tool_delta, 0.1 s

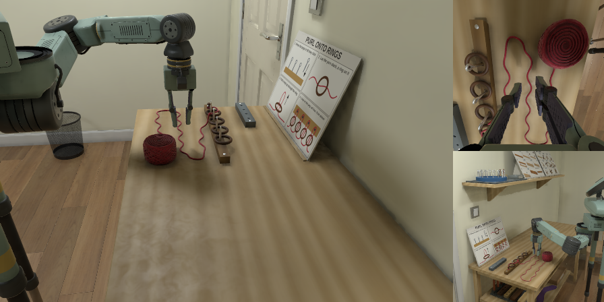R -117 376 861, 0 100 0, -98 0 -20, 26. Base. Camera 462, 2 49 87, 100 -4 0

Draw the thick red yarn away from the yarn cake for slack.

R500500518 B500500500
